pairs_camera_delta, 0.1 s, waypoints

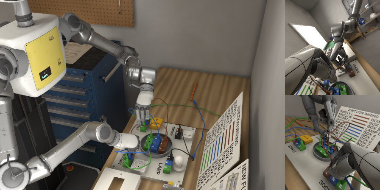R -49 242 1278, 5 59 81, 100 -7 -1, 0, tips 17 39 134, 18 60 135, 7 49 68, -11 47 60. L -9 130 1284, -2 97 24, 14 -24 96, 0, tips 19 -46 123, 19 -58 124, 7 -48 67, -11 -46 60. Base. Camera 966, -3 -83 -56

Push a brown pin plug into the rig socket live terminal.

R: position x=-2 y=+9 z=+7 rotation rx=+0.0 ry=-0.1 rz=+0.2 grip=+1 thumb thumb_x=+5 thumb_y=+38 thumb_z=-21 index index_x=+8 index_y=-39 index_z=-24 middle middle_x=+0 middle_y=+0 middle_z=+0 ring ring_x=+0 ring_y=+0 ring_z=+0 | L: position x=+0 y=+0 z=+0 rotation rx=-0.1 ry=-0.2 rz=+0.1 grip=+1 thumb thumb_x=+2 thumb_y=-16 thumb_z=-8 index index_x=+3 index_y=+15 index_z=-9 middle middle_x=+0 middle_y=+0 middle_z=+1 ring ring_x=+0 ring_y=+1 ring_z=+1 | base forward=+0 left=+0 turn_left=+0.0
